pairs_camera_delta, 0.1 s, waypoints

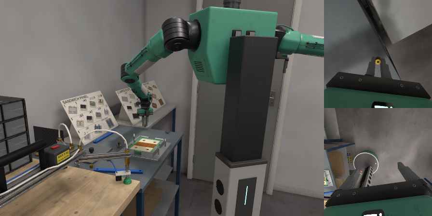R 702 -232 1404, -2 97 23, 100 4 -7, 110. L -126 121 1662, -3 97 24, 85 -10 52, 15. Base. Camera 550, 2 -97 -24

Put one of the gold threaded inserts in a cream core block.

R: position x=+0 y=+0 z=+0 rotation rx=-0.3 ry=+0.0 rz=-0.1 | L: position x=+1 y=-9 z=-19 rotation rx=-0.4 ry=+6.7 rz=+0.4 grip=-14 | base forward=+0 left=+0 turn_left=+0.0
